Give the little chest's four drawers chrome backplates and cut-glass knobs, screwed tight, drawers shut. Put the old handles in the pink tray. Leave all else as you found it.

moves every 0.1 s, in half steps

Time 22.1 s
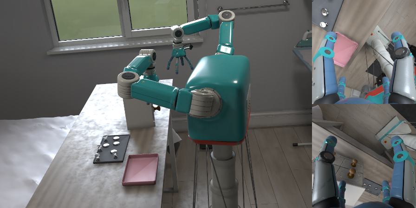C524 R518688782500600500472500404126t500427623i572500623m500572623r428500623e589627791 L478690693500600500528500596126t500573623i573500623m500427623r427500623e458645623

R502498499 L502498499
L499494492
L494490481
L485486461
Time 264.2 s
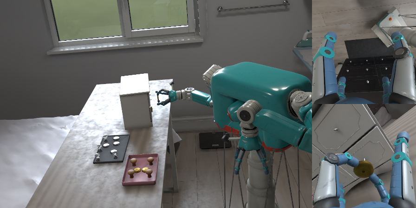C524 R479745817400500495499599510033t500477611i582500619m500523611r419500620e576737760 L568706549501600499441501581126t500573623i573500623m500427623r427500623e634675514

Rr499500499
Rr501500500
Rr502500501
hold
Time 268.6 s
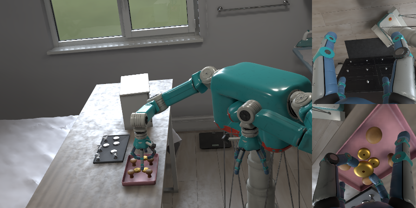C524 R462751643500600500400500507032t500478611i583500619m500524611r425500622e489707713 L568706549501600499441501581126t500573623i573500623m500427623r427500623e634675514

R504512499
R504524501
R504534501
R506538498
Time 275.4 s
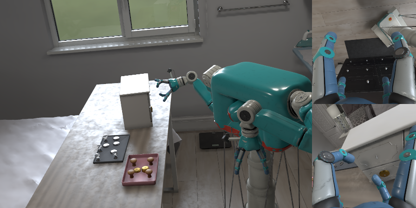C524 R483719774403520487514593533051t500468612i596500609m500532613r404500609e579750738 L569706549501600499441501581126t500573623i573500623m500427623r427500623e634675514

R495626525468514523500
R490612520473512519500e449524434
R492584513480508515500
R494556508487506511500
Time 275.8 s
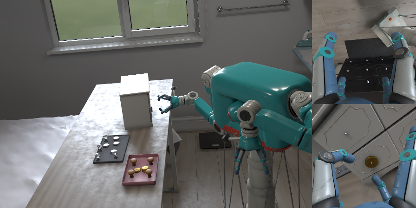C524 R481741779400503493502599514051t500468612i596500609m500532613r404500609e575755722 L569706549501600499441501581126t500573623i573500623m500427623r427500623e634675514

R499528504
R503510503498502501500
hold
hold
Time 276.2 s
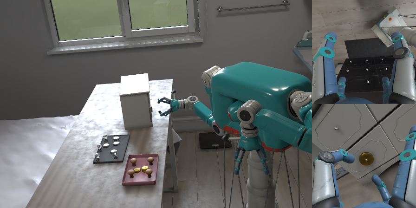C524 R481746780400500495499600510051t500468612i596500609m500532613r404500609e573755721 L569706549501600499441501581126t500573623i573500623m500427623r427500623e634675514

hold
hold
hold
hold
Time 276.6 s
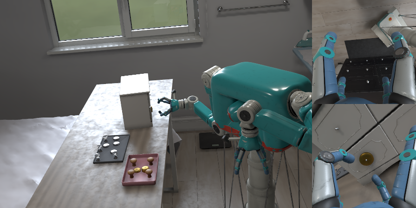C524 R481746780400500495499600510051t500468612i596500609m500532613r404500609e573755721 L568706549501600499441501581126t500573623i573500623m500427623r427500623e634675514

R505502503
hold
hold
hold
R496502499t500501500m500499500
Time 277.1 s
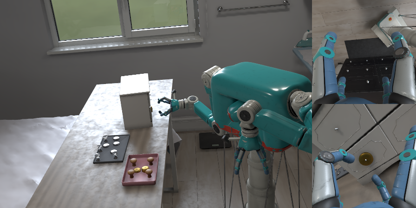C524 R481746780400500495499600510051t500468612i596500609m500532613r404500609e573755721 L568706549501600499441501581126t500573623i573500623m500427623r427500623e634675514

R487506498t500503499i499500500m500495499r501500501
R477508499t500501499i500500499m500499499r500500499
R470510499t500502499i500500499m500497499r501500500
R472508499t500505497i497500503m500493496r502500502
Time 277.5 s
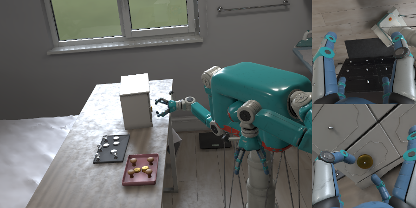C524 R475747780400500495499600510046t500470611i595500609m500530612r406500610e570755722 L568706549501600499441501581126t500573623i573500623m500427623r427500623e634675514

R479504499t500499500i501500500m500501500r498500498
R485502501t500498500m500502500r498500498
R489502499t500497501r497500497
R491502499i501500499r497500497
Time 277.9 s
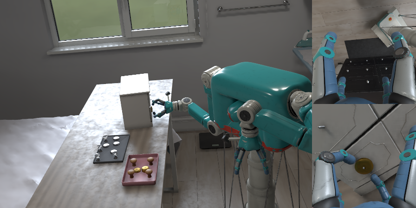C524 R471748780400500495499600510046t500470611i596500609m500529611r407500612e567756722 L569706549501600499441501581126t500573623i573500623m500427623r427500623e634675514

R491500499r498500498
R494500500
R496502499
Rr498500498
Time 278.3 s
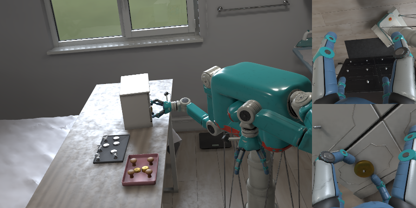C524 R469748780400500495499600510047t500470611i595500610m500530611r408500612e566755723 L569706549501600499441501581126t500573623i573500623m500427623r427500623e634675514

Rr498500498
Rm500501501r498500498
Rm500502501
Rt500503500m500497501r494500495
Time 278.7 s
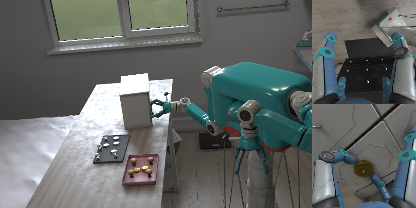C524 R469748780400500495499600510047t500470611i595500610m500529611r410500614e566756723 L569706549501600499441501581126t500573623i573500623m500427623r427500623e634675514

Rt500511500m500489500
hold
Rt500506500m500489500
Rt500499500m500500499
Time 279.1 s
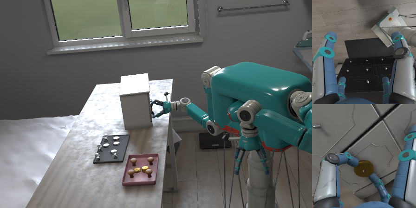C524 R469748780400500495500600510032t500477611i595500610m500523611r404500609e566756723 L569706549501600499441501581126t500573623i573500623m500427623r427500623e634675514

Rt500504497i499500500m500492496r501500501
Rt500510493i497500502m500486490r504500503
Rt500513492i495500504m500481488r507500506
Ri494500504
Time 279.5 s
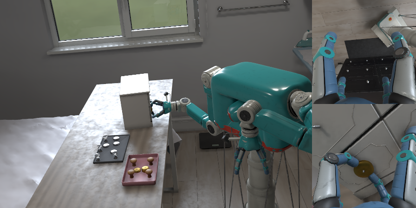C524 R469748780400500495499600510032t500477611i592500612m500522610r407500611e566756723 L569706549501600499441501581126t500573623i573500623m500427623r427500623e634675514

R506500500t500513493i494500504m500480488r505500504
R508500499t500513492i494500504r505500504
R512500498r505500503
R516500499i497500502m500480487r504500503
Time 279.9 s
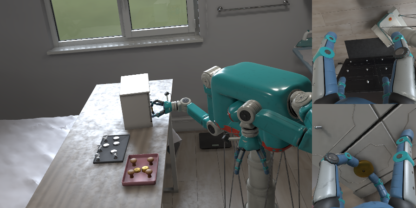C524 R470747780400500495499600510031t500478611i586500617m500522611r413500616e566756722 L569706549501600499441501581126t500573623i573500623m500427623r427500623e634675514

R520500502
R524498503r504500502
R534496502r501500501
R540492502
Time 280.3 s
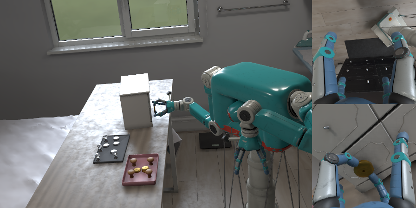C524 R473747780400500495499600510031t500477611i582500620m500522611r417500619e570755722 L568706549501600499441501581126t500573623i573500623m500427623r427500623e634675514

R539492502r502500501
R532494502r501500500
R519498500
Rr502500501
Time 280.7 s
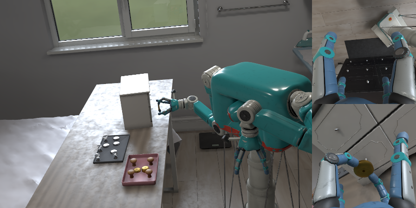C524 R480745780400500495500600510031t500478611i582500620m500522611r418500619e574755721 L569706549501600499441501581126t500573623i573500623m500427623r427500623e634675514

R504500501r504500502
hold
R506500500500498500500
R519498494503492495500r503500501e487500506
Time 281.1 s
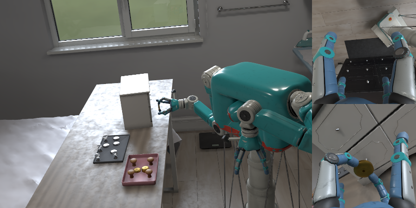C524 R481745780400500494500599510031t500478611i582500620m500522611r421500621e574755722 L568706549501600499441501581126t500573623i573500623m500427623r427500623e634675514

R535494484505486490500
R558486471511474482500
R575478459519462473500r502500501
R580472449526452469500
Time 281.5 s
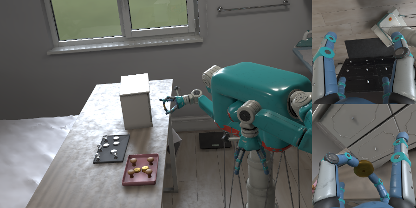C524 R491742773404515477511598520029t500478611i582500620m500521610r424500621e584752727 L568706549501600499441501581126t500573623i573500623m500427623r427500623e634675514

R571468441530448469500
R551464437536446474500
R528462432539444479500e484474579
R504462427543444482500e456476584
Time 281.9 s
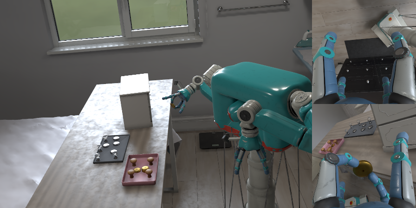C524 R502735759425543450516585549030t500478611i582500620m500521611r425500622e593744741 L569706549501600499441501581126t500573623i573500623m500427623r427500623e634675514

R484462423546446487500e430476588
R464462415547446495500
R448464410546448500500e389458599
R436468401546450504500e366450592
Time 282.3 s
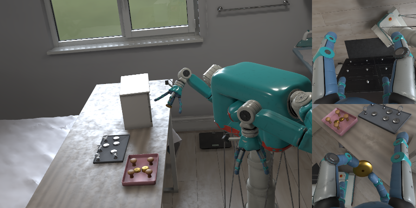C524 R494728740450566444495562578030t500478611i582500620m500521611r425500622e581737759 L569706549501600499441501581126t500573623i573500623m500427623r427500623e634675514

R431474396542452507500
R427480393539456510500
R427484391539458510500
R430490388537460511500
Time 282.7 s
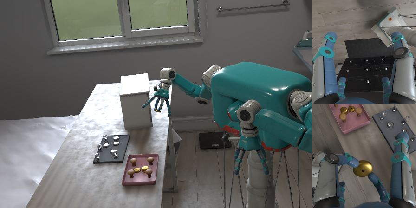C524 R478724717464581453463534586030t500478611i582500620m500521611r425500622e551727770 L568706549501600499441501581126t500573623i573500623m500427623r427500623e634675514

R434494387535462512500
R438500386533462510500e332440449
R441506383533462510500e342442427
R444514379534460508500e354448407
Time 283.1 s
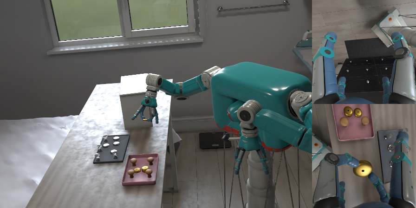C524 R464725692470589466437509577030t500478611i582500620m500521611r425500622e519714763 L569706549501600499441501581126t500573623i573500623m500427623r427500623e634675514

R450520379533460506500e370462385
R456528378534458502500e388480364
R464538377533456498500
R474550380531452492500
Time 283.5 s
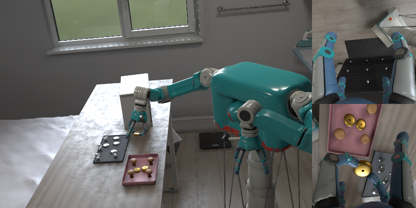C524 R453732667478596482416490554030t500478611i582500619m500521611r425500622e496707739 L568706549501600499441501581126t500573623i573500623m500427623r427500623e634674514

R484562387532448488500
R495568407526448483500
R502566430520454479500
R507554456513466481500
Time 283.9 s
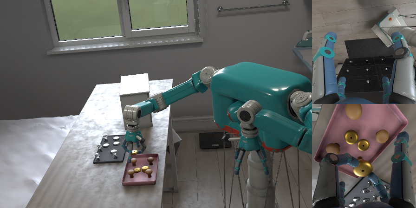C524 R450746647494600497402494518030t500478611i582500619m500521611r425500622e489707714 L568706549501600499441501581126t500573623i573500623m500427623r427500623e634674514

R509536476506476487500
R510518491
hold
hold
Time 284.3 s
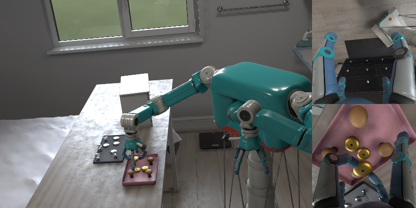C524 R451751644500600500400500507030t500478611i582500619m500521611r425500622e489708709 L569706549501600499441501581126t500573623i573500623m500427623r427500623e634674514

R506498498t500513492m500480486
R506500498
R506508498499500498500
R506518500
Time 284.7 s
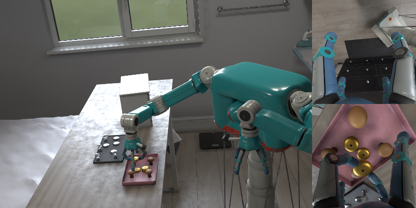C524 R451752644500600500400500507030t500478611i582500619m500521611r425500622e489708709 L568706549501600499441501581126t500573623i573500623m500427623r427500623e634674514

R506528500
R506534500
R508534498
R506530498
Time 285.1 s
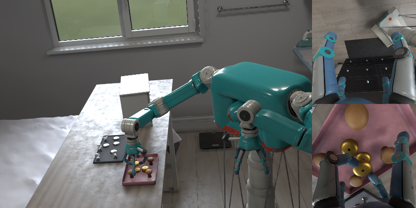C524 R451759644501600500400501507030t500478611i583500619m500521611r425500622e490711708 L569706549501600499441501581126t500573623i573500623m500427623r427500623e634674514

R506524500
R506520500
R506516500
R506510500
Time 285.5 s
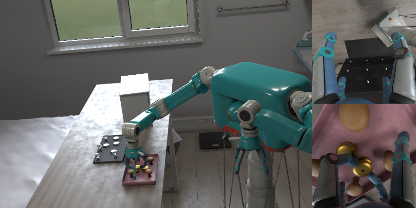C524 R451764644501600500400501507030t500478611i583500619m500521611r425500622e491713708 L569706549501600499441501581126t500573623i573500623m500427623r427500623e634674514

R504504501
hold
R506500500
hold
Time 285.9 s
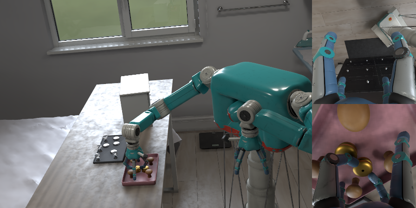C524 R451764644501600500400501507030t500478611i583500619m500521611r425500622e491713708 L569706549501600499441501581126t500573623i573500623m500427623r427500623e634674514

hold
hold
hold
R506500498
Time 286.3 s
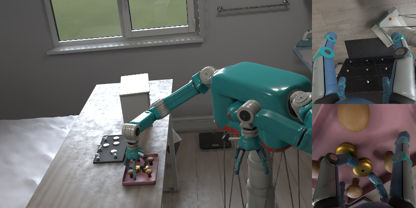C524 R451764644501600500400501507030t500478611i583500619m500521611r425500622e491713708 L569706549501600499441501581126t500573623i573500623m500427623r427500623e634674514

hold
hold
hold
Rt500507496i501500499m500489494
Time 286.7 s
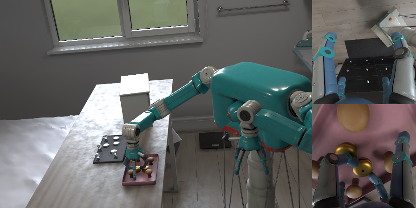C524 R451764644501600500400501507030t500478611i583500619m500521611r425500622e491713708 L569706549501600499441501581126t500573623i573500623m500427623r427500623e634674514

Rt500501500i501500500m500499500
Rt500498500m500501500
Rt500497500i501500499m500503500
Rt500495500m500505500
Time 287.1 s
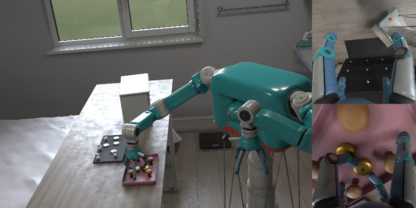C524 R451764644501600500400501507031t500477611i583500619m500522611r425500622e491713708 L569706549501600499441501581126t500573623i573500623m500427623r427500623e634674514

Rt500492500i504500497m500507500r494500497
Rt500492501i509500494r488500494
R504500501t500493501i511500492m500504500r486500492
Ri509500493r486500491
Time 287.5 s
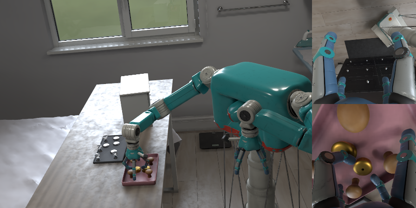C524 R451764644501600500400501507045t500470611i590500614m500528611r416500618e491713708 L569706549501600499441501581126t500573623i573500623m500427623r427500623e634674514

Rr489500492
R506496500i503500497r492500494
R506488500t500499501
R506476500t500501501r498500498
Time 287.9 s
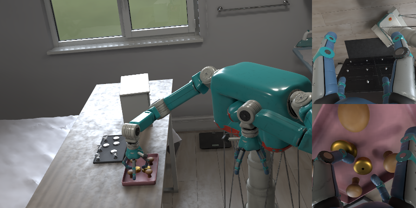C524 R451763644501600500400501507048t500468611i592500613m500529611r405500610e491713708 L568706549501600499441501581126t500573623i573500623m500427623r427500623e634674514

R504464501t500503500
R504464501r499500499
R506472498
R503478503
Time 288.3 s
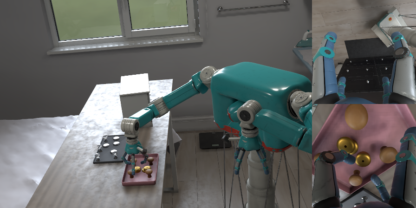C524 R451757644500600500400500507045t500470611i591500613m500529611r404500609e490711708 L569706549501600499441501581126t500573623i573500623m500427623r427500623e634674514

R495476510499502503500
R483470525498506507500
R468464544499508509500
R456466565500510506500
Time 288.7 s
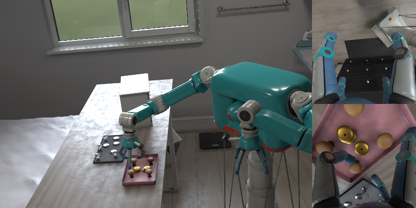C524 R447752647497600499401497510045t500471611i591500613m500529611r404500609e489708713 L568706549501600499441501581126t500573623i573500623m500427623r427500623e634674514

R447474584499514503500
R444486598498516501500m500501500
R441494603499516498500
R445498602499514496500t500499500
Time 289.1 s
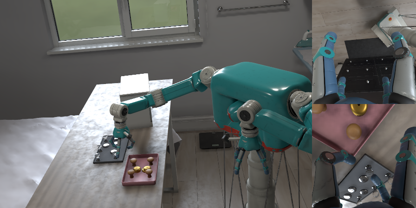C524 R433747669495600499402496521046t500471611i591500613m500530611r404500609e489703723 L569706549501600499441501581126t500573623i573500623m500427623r427500623e634674514

R447498601498514494500e486468488
R454498599498512494500
R463496600499510498500
R480500595498508501500
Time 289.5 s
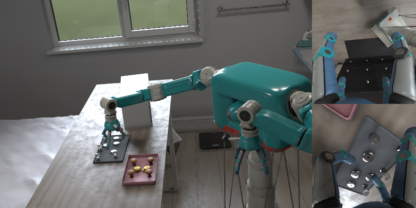C524 R420747693501600500405501532047t500470611i591500613m500530611r404500609e489697730 L568706549501600499441501581126t500573623i573500623m500427623r427500623e634675514

R496504583499506503500
R506504563499502503500
R510502539497500505500
R513498513
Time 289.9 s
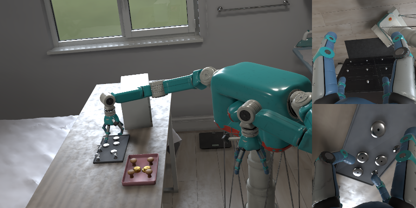C524 R418750711501600499408501539047t500470611i591500613m500530611r404500609e491696738 L569706549501600499441501581126t500573623i573500623m500427623r427500623e634675514

R513496494
hold
hold
R510502484
